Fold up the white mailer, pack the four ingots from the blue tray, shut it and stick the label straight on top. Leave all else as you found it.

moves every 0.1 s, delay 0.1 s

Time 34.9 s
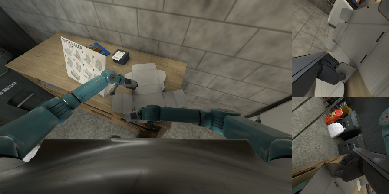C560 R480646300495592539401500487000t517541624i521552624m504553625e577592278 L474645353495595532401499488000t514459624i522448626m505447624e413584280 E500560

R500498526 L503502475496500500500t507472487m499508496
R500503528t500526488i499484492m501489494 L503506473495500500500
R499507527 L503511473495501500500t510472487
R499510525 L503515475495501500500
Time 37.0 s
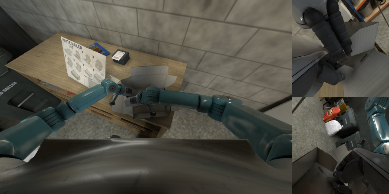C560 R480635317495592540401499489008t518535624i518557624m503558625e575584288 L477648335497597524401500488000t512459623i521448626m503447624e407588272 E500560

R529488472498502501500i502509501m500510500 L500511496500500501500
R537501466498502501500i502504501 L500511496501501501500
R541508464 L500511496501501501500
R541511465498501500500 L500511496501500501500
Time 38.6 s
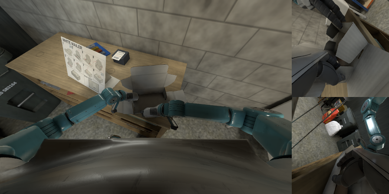C560 R505641304496594534400497496030t516526624i521571626m504570625e600583275 L477649336494586551401500487000t511460623i521449625m503448624e405592263 E500560

R499498511t496497500i500499499 L501514495515501503500
R500499507t495497500 L502514496515501503500
Ri500499500 L502514496516500503500
R500500504 L502514496516500503500
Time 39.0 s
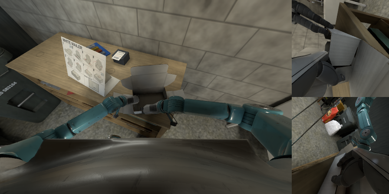C560 R505641307496594534400497496032t516523625i521570625m504570626e599582277 L478649336492572569401501487000t511461623i521449625m503449624e407597254 E500560

Rm500500499 L501514496516501503500
L502514496515501503500
L501513497509500503500
Rt496500499m500501500 L499514496
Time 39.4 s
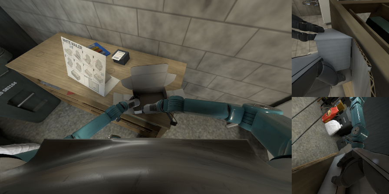C560 R505641307496594534400497496032t515523625i521570625m504570625e599582277 L479650336490556582401502487000t512462624i522449625m504449623e413603243 E500560

hold
Rt496500499
hold
R499500503t496501500m501501500 L498513497501501502500
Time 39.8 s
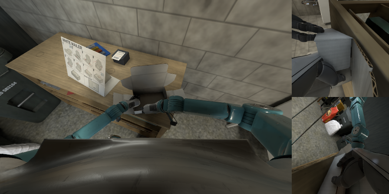C560 R505641307496594534400497496032t515522624i521570625m504570625e599582277 L479650335490557581401501487000t511462624i522449625m504449623e413603243 E500560

R499500504 L498513497497501501500
R499500507t496502500 L498512497498500501500
R499500508 L499512497500500501500
R499500507 L499512497502500501500
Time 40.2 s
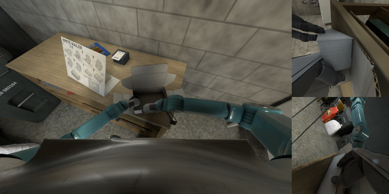C560 R505641309496594534400497496033t516522625i521570625m504570625e599581278 L478650336490560579401500487000t510462624i521449625m504449623e411602246 E500560

Rt494502499 L499512497504500502500
Rt494503499 L499512497505501502500
Ri499500500m501500500 L499513497504501502500
hold
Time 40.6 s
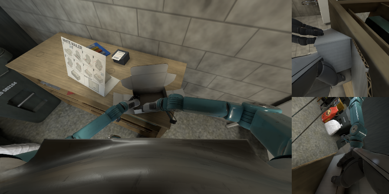C560 R504640309496594534400497497033t516522624i522570625m504570625e598581279 L479650336490555583401501487000t511462624i521449625m504449623e413603243 E500560

L498513497502500502500
Rt493504499
hold
R500499502t493501499i499504500m501503500
R501491500t493494499i499510499m501510500
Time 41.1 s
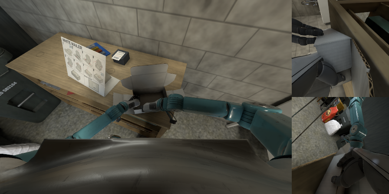C560 R504641309496594534400497497033t516523624i521570625m504570625e598581279 L479650336490556582401501487000t511462624i521449625m504449623e413603243 E500560

R504481497499501500500t493486499i499518499m501517500
R521478494496506502500t493477499i499523498m501521499
R540483493493510504500t496478499i500514500m500515499
R551487497490513505500t504490500i501504501m499505500
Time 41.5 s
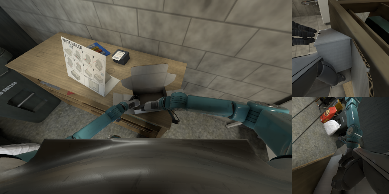C560 R508634308496595532400496500062t510510624i520587625m505587625e603579277 L479650335490556582401501487000t511462624i521449625m504449623e414603242 E500560

R553489504490514506500t506500500i501498501m499499500
R553491509490514506500t506504501
R554492511490514505500m500498500
R554493514490514505500i500499500
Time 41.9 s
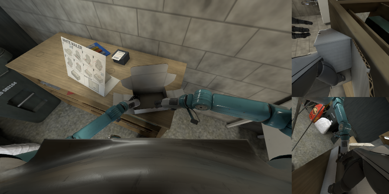C560 R530629308494598519403489521075t514502624i521591625m504592625e620567267 L479650335490556582401501487000t511462624i521449625m504449623e413603243 E500560

R554496515489514505500
R553499518489514505500
R552502520490514505500
R550505523490514506500
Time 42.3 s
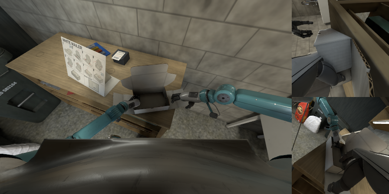C560 R553627314489599506410488542073t515503624i521591625m504591625e629554259 L479650335490556582401501487000t511462624i521449625m504449623e413603243 E500560

R549508525490514506500
R548509526490514506500
R546512524490514505500
R537521520490514505500e493511510
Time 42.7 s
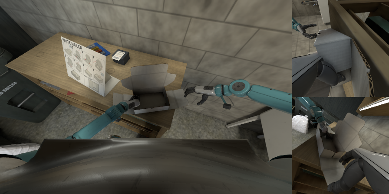C560 R574630324481598495422488562073t515503624i521591625m504591625e630553256 L479650335490556582401501487000t511462624i521449625m504449623e413603243 E500560

R526532515490514505500e489517513
R514544509490514505500e485525513
R506549503491513504500
R501533501494509502500
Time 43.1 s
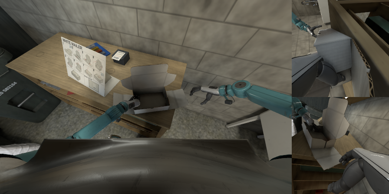C560 R585642330471594485437493578073t515503624i521591625m504591625e626561261 L479650335490556582401501487000t511462624i521449625m504449623e413603243 E500560

R500512501
hold
R500501500
hold
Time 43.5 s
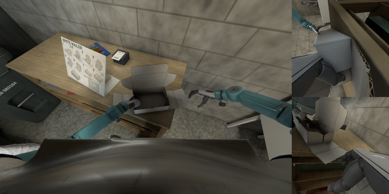C560 R585650330467593483444496583073t515503624i521591625m504591625e622566263 L479650335490556582401501487000t511462624i521449625m504449623e413603243 E500560

hold
hold
R500501502
hold
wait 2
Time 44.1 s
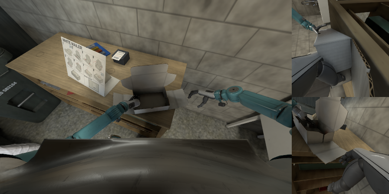C560 R585651330468593483444496583073t515503624i521591625m504591625e622566263 L479650335490556582401501487000t511462624i521449625m504449623e413603243 E500560

R495507501 L498512497504501502500
R489513500 L498512497505501503500
R478512498 L498511498505500503500
R469505497500499500500 L498511498506500502500
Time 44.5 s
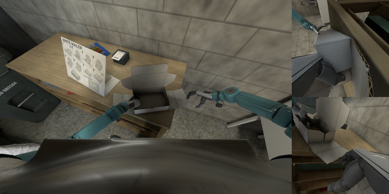C560 R582654330468593483444496583073t515503624i521591625m504591625e621568263 L479650335489555583401500487000t511462624i521449625m504449623e413603242 E500560

R463501496 L498510498507500502500
R458500494i502504500 L499510499507501502500
R460501494i505509500e497498509 L502509499506501501500
R464501494i507514500 L505508498505502500500
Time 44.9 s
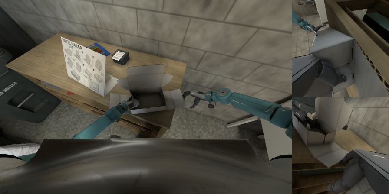C560 R572653329468594485446495584067t515503624i515579625m504591625e621568264 L476650336487551585401499486000t513466625i521450625m504453622e414604241 E500560

R469496494497496504500i509518499 L507508497505502500500
R471490493496495506500i510521499 L508507497505503500500
R470487493495496507500i511523498
R482481499496502504500i507512498 L500508500504501501500
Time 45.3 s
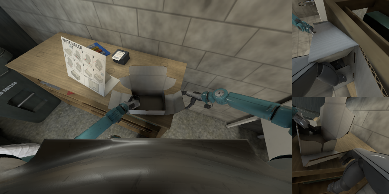C560 R563649327462591483446493584075t515503624i523594625m504591625e622566264 L478649336488549587401499487000t513465625i521452624m504452621e416604239 E500560

R481478497495505502500i503505499
R479480496495507499500i502502500
R480486497496506498500i501498500e501474518
R485491498497504497500i500496501e498476519
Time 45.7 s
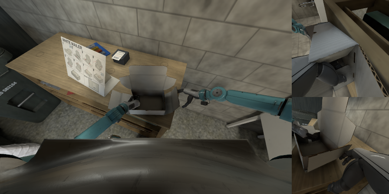C560 R554640325459589481453497588078t515503624i526600624m504591625e623560267 L478649336489548587401499488000t513465625i521452624m504452621e415604239 E500560

R488494498498504497500i500495501e497481516
R487494496498503497500i499495501e498490509
R487492496498503496500i499495501e500501500
R488484498498505493500i498496500e502505494
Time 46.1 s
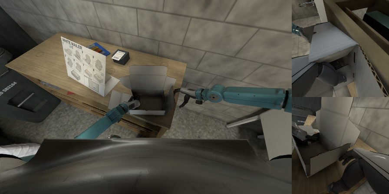C560 R549637324462590480457502590075t515503624i525594625m504591625e623552273 L478649336489548587401499488000t513465625i521452624m504452621e416604239 E500560

R488476499499507490500i498497500
R484474499500506488500i498498500
R481479499500505488500i498499500
R476490498500501489500i499500500
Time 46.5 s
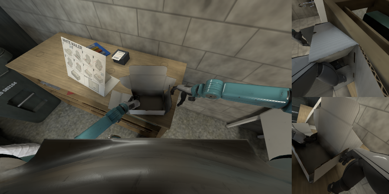C560 R544628323474595483466508594072t515503624i521589625m504591625e623554272 L478649336489548587401499488000t513465625i521452624m504452621e416604239 E500560

R473500498501496490500
R474508497501489493500
R479512498500485495500i501501500
R484514502495487495500
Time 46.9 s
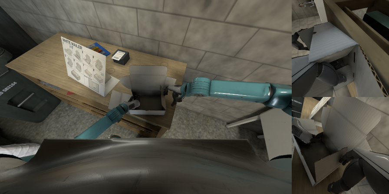C560 R534628321488598483460511591072t515503624i520590625m504591625e616557280 L478649336489548587401499488000t513465625i521452624m504452621e416604239 E500560

R487514505490491493500i502501500
R490515507486494492500e472494528 L500506500500500500500
R493515508484495491500 L500504500497499499500
R496517508483497491500m501504502 L501501500496499498500
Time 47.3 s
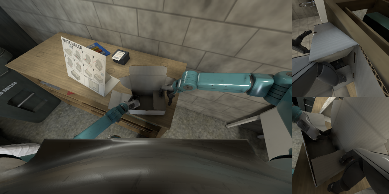C560 R529632324501595469451527583070t515503624i522590625m504585623e606556290 L478649336489550586401499487000t512465625i521452624m504452621e415604240 E500560

R499519507482498491500m500509503 L501499500495500499500
R502516509482499491500m500509502 L501499501496500500500
R505514510483500492500i499500500m499507502
R508513512484502493500m499505501
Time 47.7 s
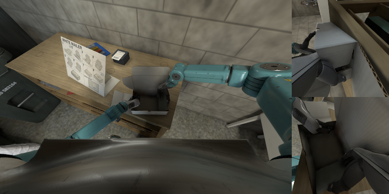C560 R529638326514584447454553571073t515503624i522591625m505591625e593556298 L478649335489556582401500487000t512464624i521453624m504451622e413603242 E500560

R511512512486503494500 L500500500
R508507508491503497500
Rm498499500 Lt508468486i498514493m501506498
Rm498498500
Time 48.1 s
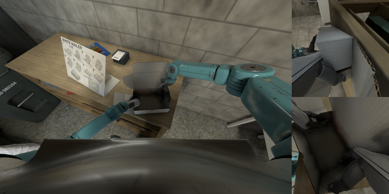C560 R532641329517573434459566563075t515503624i521591625m505595626e582560301 L479649335489556582401500487000t511464624i521453624m504450622e413603242 E500560

R501501500500500499500m498497500
Rm498496500
R502501499m498495500 L499502500
R503501492501500501500 L499504500i498515492m500507496
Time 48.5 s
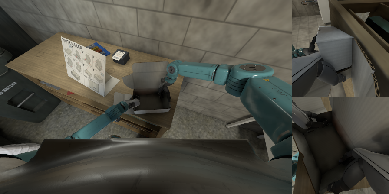C560 R532641329517573434459566563075t515503624i521591625m504595626e582560301 L479649335489556582401501487000t512464625i521453624m505450623e413603242 E500560

R504502486503500502500m498494499 L499505500
R504503490508503501500m499494499 L499505500
R505504497511507500500
R506504501509509498500m499495500e514494496
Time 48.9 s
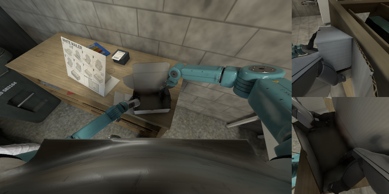C560 R532642326514579440459560569074t515503624i521591625m505592625e588559299 L479649335490556582401501487000t511464625i521453624m504450622e413603242 E500560

R507503502505511497500m498495500e507494499
R507503502503511496500
R508504502503511495500m496495500
R508505501503509496500
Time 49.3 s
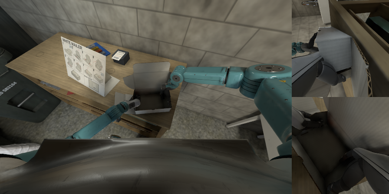C560 R533643327508583444470555578073t515503624i521591625m507591625e591558298 L479649335490556582401501487000t511464624i521453624m503450623e413603242 E500560

R508506501503506497500
R508507500504505497500m495497501 L498504501t510469486i499514493m501509495
R509508500503505497500 L499504501
Rm495500501
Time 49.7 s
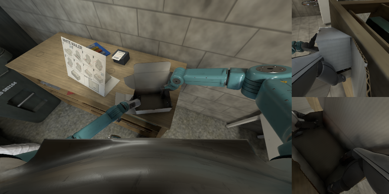C560 R533644328505586449476551583071t515503624i521591625m506587625e593558298 L480649335490556582401501487000t511463624i520453624m503449623e414603243 E500560

R508506499500502497500m494502501
Rm494504501
Rm493505501
R508504500498502497500m493506501
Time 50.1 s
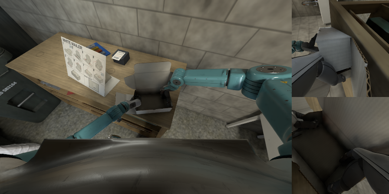C560 R533644328505587450477550584070t515503624i521591625m506585625e593558298 L481649335490556582401501488000t510463624i519453624m502449623e414603243 E500560

R508499501491503496500m492507502
R507494502486504496500m493508502 L496504502
R507494501488502497500m493506501
R509497501493500498500m493504500
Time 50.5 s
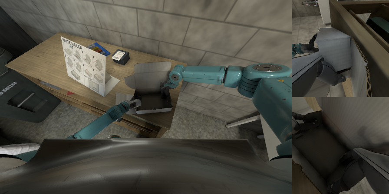C560 R533642327506580440479560577074t515503624i521591625m504592626e590558299 L481649335490556582401501488000t510463624i519453624m502449623e414603243 E500560

R511499501496499499500 Lm503511494
R512500501498499499500m494498499
Rm494496499
Rm494494499
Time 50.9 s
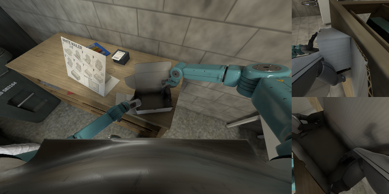C560 R534641327507577436474563573076t515503624i521591625m504598626e589558299 L481649335490556582401501488000t510463624i519453624m502449623e414603243 E500560

Rm494492500
Rm494491500
R507501502m494490500
R502501504499499498500m494489500 L491504504
R496502505498495499500m494489499 L487504507
R492502506498493499500m495490499 L485504509
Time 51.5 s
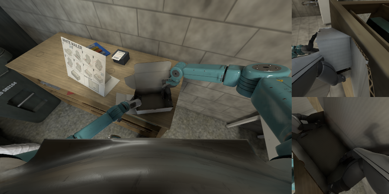C560 R534641328508576436473563572074t515503624i521591625m503594626e589558300 L481649335490556582401501488000t510463624i519452624m502449623e414603243 E500560

R490502506498493500500m497492499 L485504509
R489502506498493501500m497493500 L486504509
R489501505498494501500m499495500 L487504509
R493500504499496501500m501498500 L491504506
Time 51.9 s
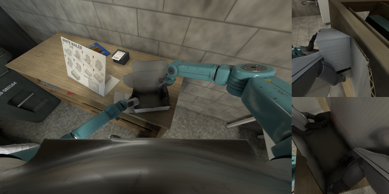C560 R529641330513575435463565567071t515503624i521591625m500587625e581560301 L477649338490556582401501488000t510463624i519453624m502449623e411602245 E500560

R497500502m502500500
Rm502502500
Rm501503501
Rm500504501
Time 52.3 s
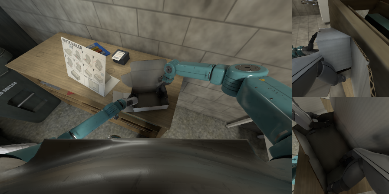C560 R528641331515574434460565565070t515503624i521591625m501585625e579560302 L475649339490556582401500487000t510463624i519453624m502449623e410601246 E500560

Rt500501500i500498500m501498500
R502498501502495499500t500507500i500492500m502495500 Lt511469487i500513494m503511494
R505495501504488499500t500512500i500487500
R506493501506484500500t500512500m501495500e507490502 L497504501
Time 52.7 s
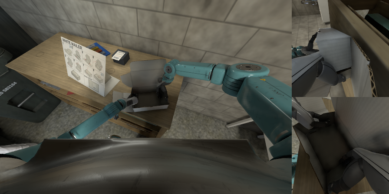C560 R528641331519575437457564564064t515506624i521586625m504584625e579560302 L475649339490556582401500487000t512464625i521453624m503450622e410601246 E500560

R506494501506483500500t500504500i500495500m500495500 Lm501511493
R505495502506483501500t500503500i500498500m500495500
R504497501506484501500t500502500i500498500m500498500
R504499502507484502500t500511499i500492499m500496499
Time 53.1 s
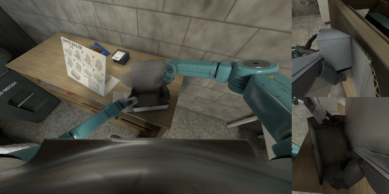C560 R531638332532581451441558557049t515515625i521578625m505580626e582557302 L475649339490556582401501487000t513463625i523453624m507451622e411601246 E500560

R504500502507484502500t501518497i500487498m499494498
R503501501507484503500t500499500i500502500m499497500
R503503501507484503500
R502505501507484504500 Li496513493m498511493
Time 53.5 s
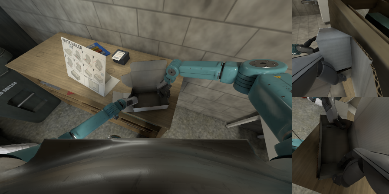C560 R532638333538587468427549547036t516524624i521572625m505577625e586556301 L475649339490556582401501487000t513463625i523453624m507451622e411601246 E500560

R503506501507484505500m499500501
R503508500506485506500
R502510500506485506500e510503494
R502512500506485507500m499500500e509504494
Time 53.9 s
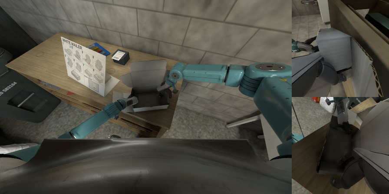C560 R533641334536592486414539532045t515517624i521577625m504577625e591557299 L475649339490556582401501487000t513464625i523453624m505450622e410601246 E500560

R502512500506485508500
R501513500506486509500 Lt510469486
R500514501506486509500
R500514502505486510500
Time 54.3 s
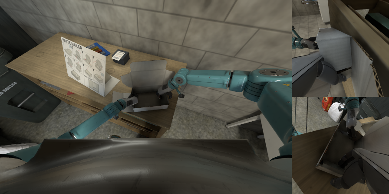C560 R533646334526597502405526515046t515517624i521577625m503578625e595559296 L475649339490556582401501487000t513464625i523453624m505450622e410601246 E500560

R501513502505487510500m501500500
R501512502505487511500
R501512502504487511500m501499500
R501509502503491508500
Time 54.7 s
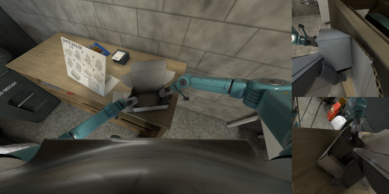C560 R532651335509599512401510497046t515517624i521577625m504578625e597565292 L475649339490556582401501487000t513464625i523453624m505450622e410601246 E500560

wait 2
Ri501500501
Rt500501500i501501501
Rt500505500
hold
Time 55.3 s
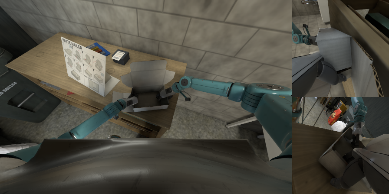C560 R533653335503599514400505492046t515517624i521578626m504577625e598569289 L475649339490556582401501487000t513464625i523453624m505450622e410601246 E500560

Rt500505500i499500499 Lt511469486m500512493
R499501501t500504500
Rt500504500
Rt500504500
